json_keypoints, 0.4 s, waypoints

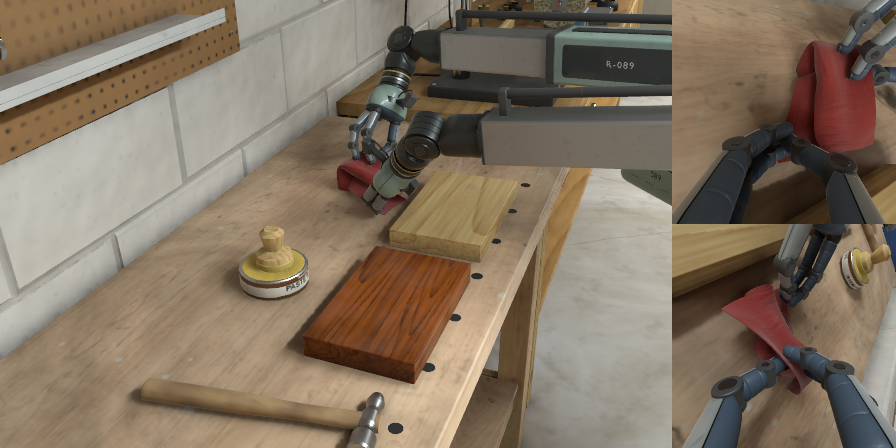R 484 -607 62, 50 40 -77, 82 7 57, 7, tips 0 -5 145, 12 7 147, -12 30 147. L 521 -498 20, 10 -65 -75, -88 -41 24, 0, tips 0 3 143, 12 1 145, -12 2 145. Camera 969 612 615, -28 -84 -47, -94 34 -5
{"right": {"points": [424.1, -655.1, 154.8, 472.5, -607.7, 54.9, 494.5, -605.8, 70.0], "thumb": [0.0, -5.5, 145.2], "index": [11.5, 7.0, 147.1], "middle": [-11.5, 29.7, 146.5]}, "left": {"points": [509.1, -419.9, 110.7, 512.0, -502.1, 22.8, 529.7, -493.9, 18.0], "thumb": [0.0, 3.3, 143.3], "index": [11.5, 1.5, 145.3], "middle": [-11.5, 2.4, 144.7]}}

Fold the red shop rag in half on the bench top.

{"right": {"points": [409.0, -657.7, 160.5, 465.4, -611.5, 64.7, 481.2, -609.4, 77.2], "thumb": [0.0, 7.4, 138.2], "index": [11.5, -6.2, 141.4], "middle": [-11.5, 29.0, 146.5]}, "left": {"points": [508.8, -420.2, 109.0, 511.6, -502.2, 20.9, 529.3, -494.0, 16.1], "thumb": [0.0, -17.2, 130.3], "index": [11.5, 18.8, 135.0], "middle": [-11.5, 18.5, 135.7]}}
